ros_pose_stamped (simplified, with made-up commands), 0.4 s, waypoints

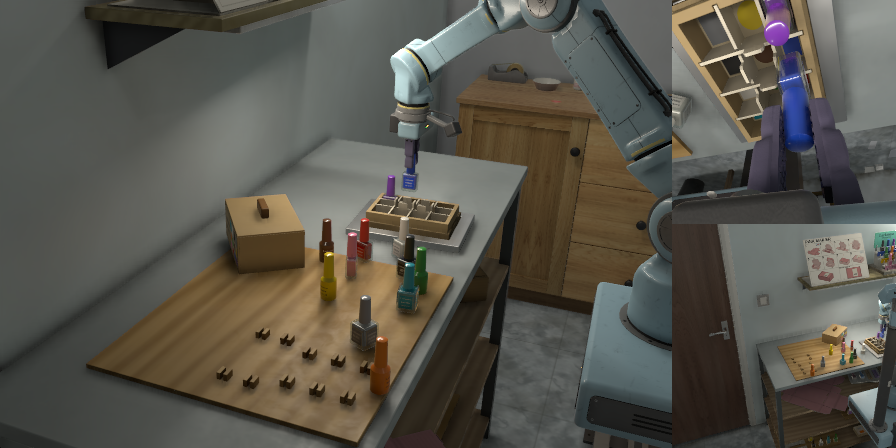R 577 -261 134, 0 0 -100, -4 -100 0, 16. Base. Camera 186 1133 634, 34 -85 -41, -93 -37 2
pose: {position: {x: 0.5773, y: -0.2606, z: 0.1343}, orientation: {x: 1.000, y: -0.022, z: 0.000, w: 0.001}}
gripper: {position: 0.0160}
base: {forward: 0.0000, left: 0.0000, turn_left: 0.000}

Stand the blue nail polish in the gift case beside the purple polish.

pose: {position: {x: 0.5777, y: -0.2596, z: 0.1044}, orientation: {x: 1.000, y: -0.028, z: -0.002, w: 0.005}}
gripper: {position: 0.0001}
base: {forward: 0.0000, left: 0.0001, turn_left: 0.000}
